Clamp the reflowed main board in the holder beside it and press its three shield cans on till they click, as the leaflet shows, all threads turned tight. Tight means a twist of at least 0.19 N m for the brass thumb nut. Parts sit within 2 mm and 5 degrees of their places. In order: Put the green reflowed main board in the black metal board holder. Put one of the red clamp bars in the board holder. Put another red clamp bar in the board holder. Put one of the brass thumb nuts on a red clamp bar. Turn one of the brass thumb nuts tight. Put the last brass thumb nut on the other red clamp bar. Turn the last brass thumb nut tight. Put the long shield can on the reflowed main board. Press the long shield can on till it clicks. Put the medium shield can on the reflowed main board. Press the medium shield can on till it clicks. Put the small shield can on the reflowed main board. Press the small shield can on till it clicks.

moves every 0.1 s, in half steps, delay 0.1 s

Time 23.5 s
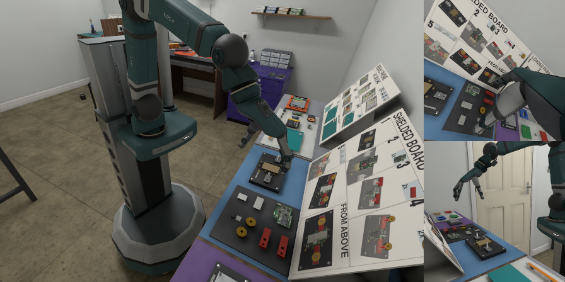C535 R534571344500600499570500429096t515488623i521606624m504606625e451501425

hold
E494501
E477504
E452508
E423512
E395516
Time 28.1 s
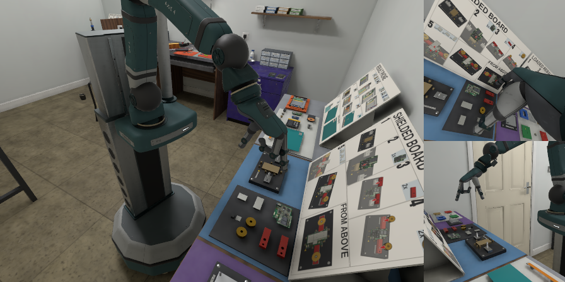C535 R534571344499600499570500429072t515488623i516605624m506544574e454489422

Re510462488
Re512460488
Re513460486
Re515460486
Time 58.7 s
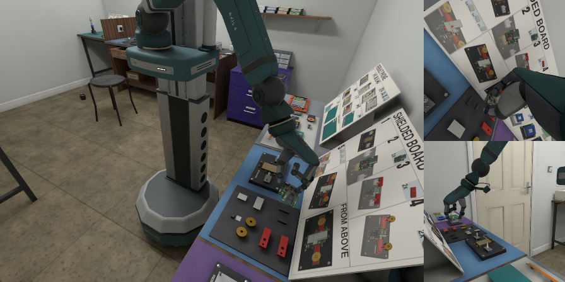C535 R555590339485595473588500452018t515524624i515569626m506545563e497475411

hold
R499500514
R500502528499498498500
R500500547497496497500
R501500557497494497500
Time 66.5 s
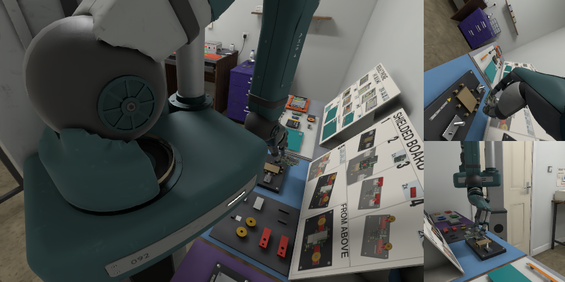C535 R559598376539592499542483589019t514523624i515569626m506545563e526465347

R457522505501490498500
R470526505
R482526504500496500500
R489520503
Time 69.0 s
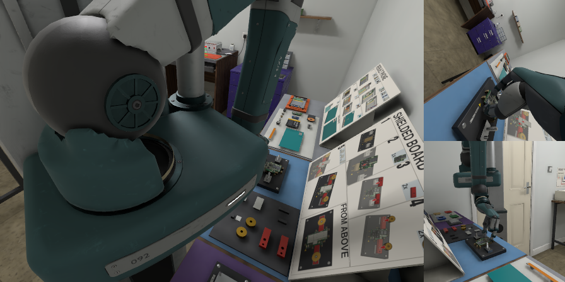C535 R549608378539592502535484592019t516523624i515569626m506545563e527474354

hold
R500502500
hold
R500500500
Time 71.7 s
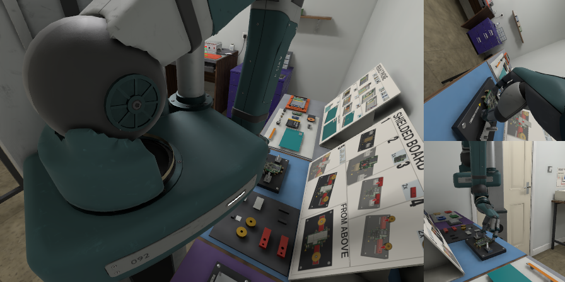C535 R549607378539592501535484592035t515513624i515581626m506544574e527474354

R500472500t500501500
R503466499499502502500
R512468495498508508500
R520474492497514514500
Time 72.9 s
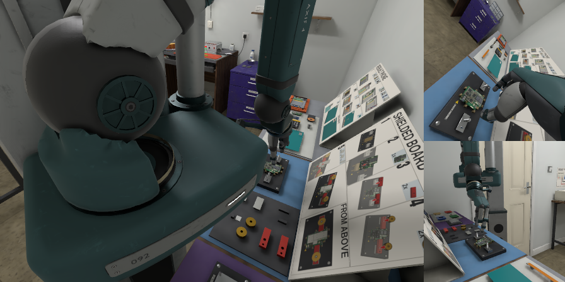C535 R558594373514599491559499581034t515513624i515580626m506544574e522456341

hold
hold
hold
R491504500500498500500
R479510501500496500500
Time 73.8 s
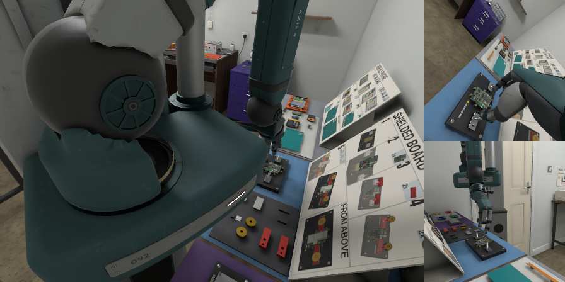C535 R551598374513599492556499583034t515513624i515580626m506544574e522458343

R453524505500490500500
R457524505500492500500
R470526502500494500500
R485528503
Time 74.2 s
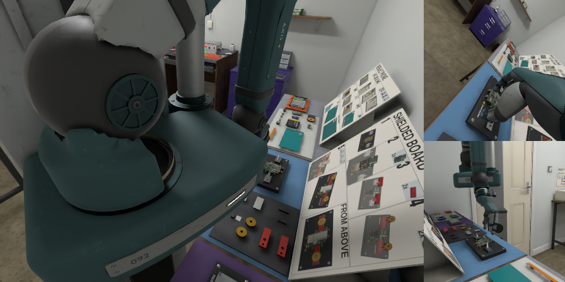C535 R542603375514599493550499586034t515513624i515580626m506544574e521462348

R494524504
R496516503
R497508501500500500500
hold
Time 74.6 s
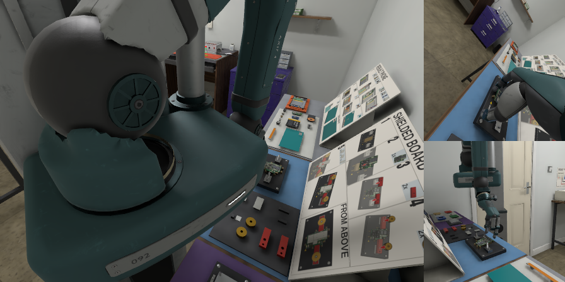C535 R541607375514599493550499587034t515513624i515580626m506544574e522467352

hold
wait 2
R503502499
hold
R503504499
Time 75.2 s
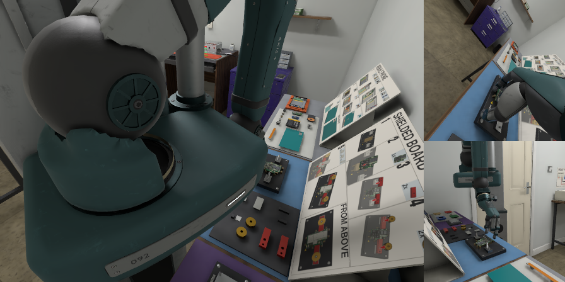C535 R541608375514599493550499587034t515513624i515580626m506544574e523467352

R503504499500502500500
R504504497
R504502497
hold
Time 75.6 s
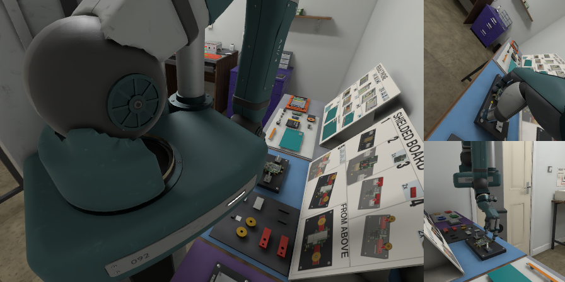C535 R542608375514599493550499586034t515513624i515580626m506544574e523468352

hold
R503500499
hold
hold
R501500498500502500500
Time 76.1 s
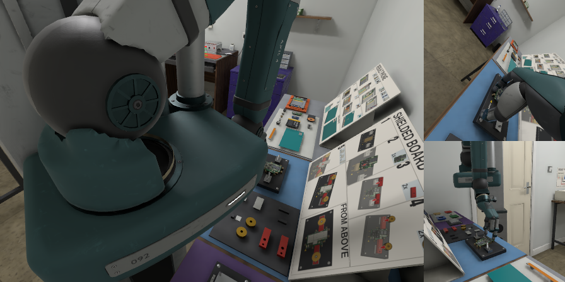C535 R542608375514599493550499586034t515513624i515580626m506544574e524468352

hold
R504500497
hold
hold
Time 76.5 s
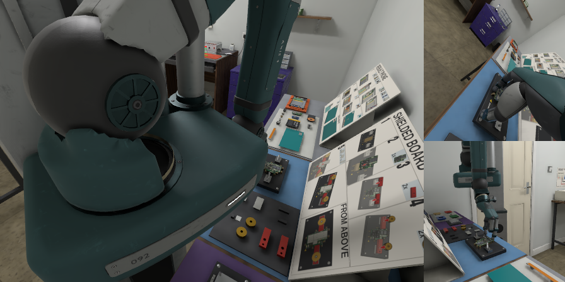C535 R543608374514599492551499586034t515513624i515580626m506544574e524468352

R501500498
hold
R501498498500502500500
R503498499
R503500499
R503500499
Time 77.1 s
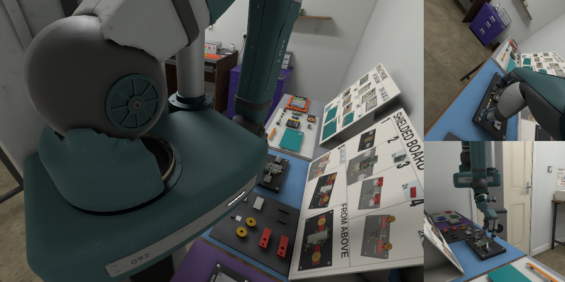C535 R543608374513599492552499586034t515513624i515580626m506544574e524468351

R500500500
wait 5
R498492499500500500500
R497480501
R499468502
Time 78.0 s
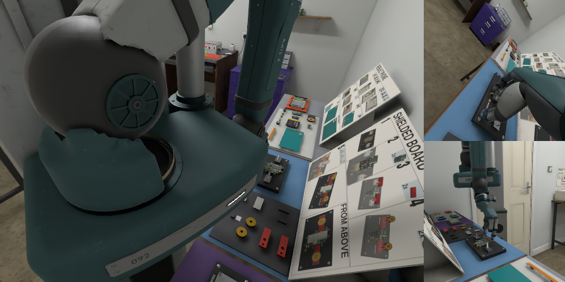C535 R543606374514599493552499586034t515513624i515580626m506544574e523466351

R505462503500502500500
R516466504503508504500
R524476501504516506500
R529482501504520509500
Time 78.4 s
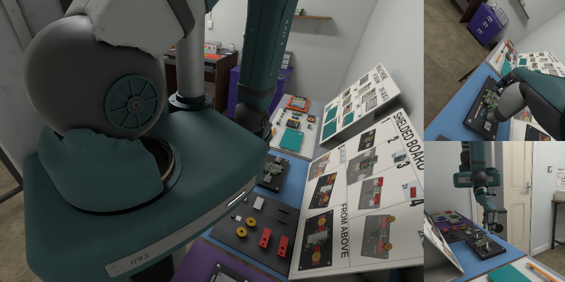C535 R545600375511599494556499583034t515513624i515580626m506544574e521460346

R529484501506520510500
R529484501507520508500
R529484501507520508500
R525488499505518507500
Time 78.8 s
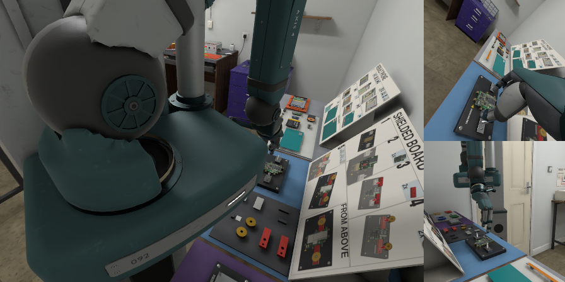C535 R550597375504600497567500574034t515513624i515580626m506544574e521458344

R520490501504514505500
R515492501503510504500
R511494501502506501500
R505498498502504501500
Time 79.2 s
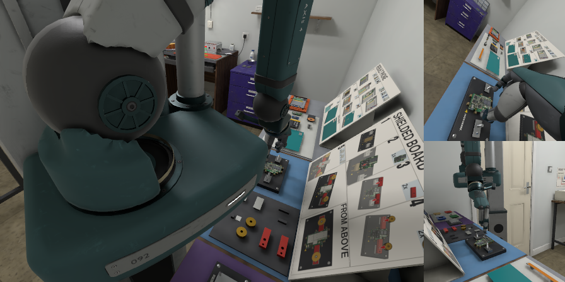C535 R554595376500600500574500568034t515513624i515580626m506544574e522456341

hold
hold
hold
B496500501
B485500502
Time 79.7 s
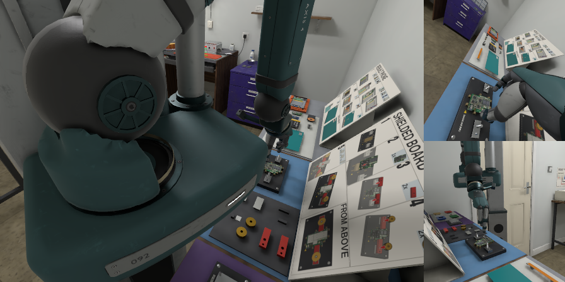C535 R555595376500600500574500567034t515513624i515580626m506544574e522456341

B470500504
B456500507
B446500509
B442499509
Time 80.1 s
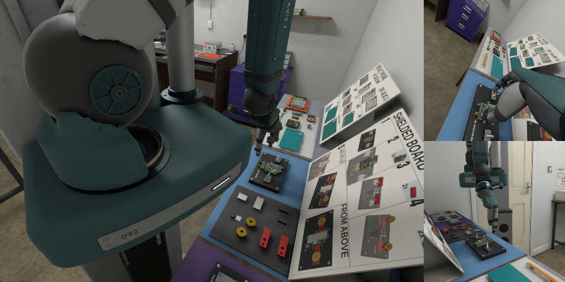C535 R547595385500600500574500568034t515513624i515580626m506544574e515456350

B444499509
B451500507
B461500504
B476500504
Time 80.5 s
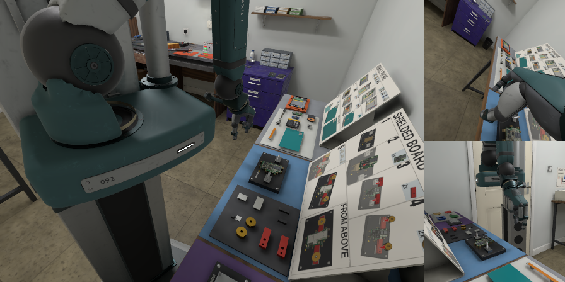C535 R531595406500600500572500570034t515513624i515580626m506544574e500456370

B491500501
B498500494
B498500485
B495500475
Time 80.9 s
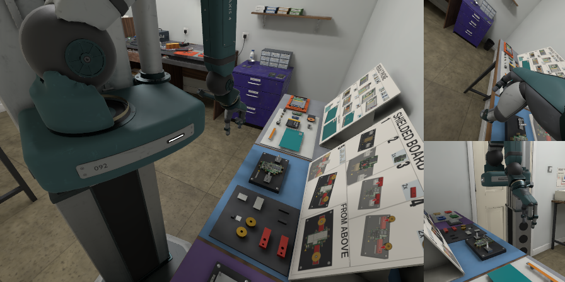C535 R528595410500600500572500569034t515513624i515580626m506544574e496456375

B492500467
B490500459
R501500498 B489500451
B487501443
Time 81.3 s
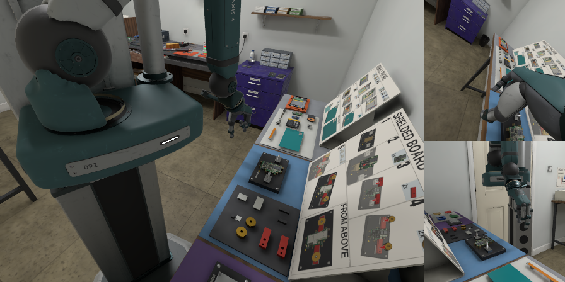C535 R532595404500600500579500562034t515513624i515580626m506544574e497456371

B485501437
B483501433
R501500498 B482501428
B482501423
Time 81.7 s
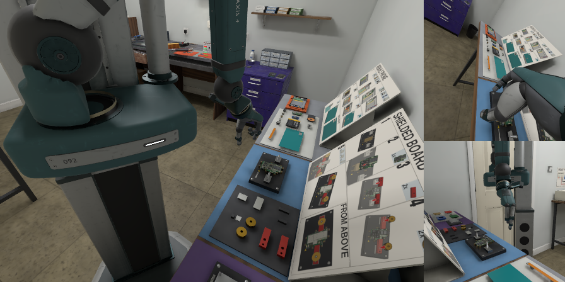C535 R537595393500600500588500548034t515513624i515580626m506544574e498456367

B481501419
B480501418
B479502415
B480502415
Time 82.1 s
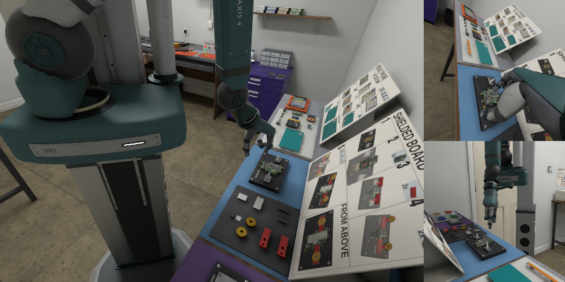C535 R542595376500600500597500526034t515513624i515580626m506544574e498456360

B480502416
B480502418
B480502420
B482501425
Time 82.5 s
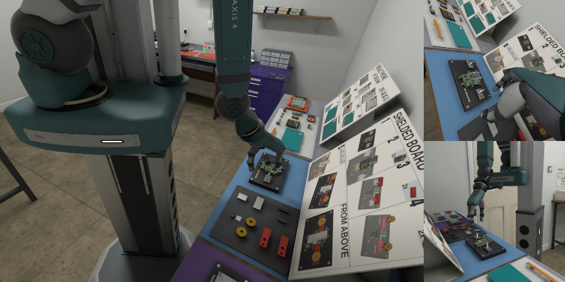C535 R542595355500600500600500498034t515513624i515580626m506544574e495456352

B483501429
B484501432
B485501438
B487501445
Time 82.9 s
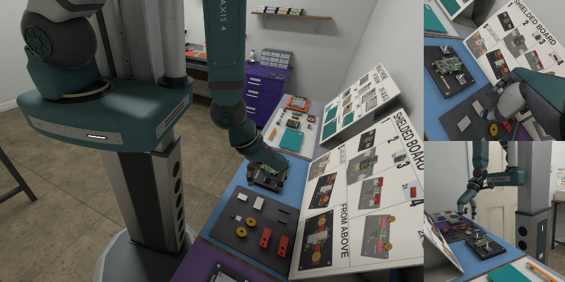C535 R539595340500600500597500478034t515513624i515580626m506544574e492456347

R500500500 B488501452
R500500500 B490501460
B492501468
B495501476
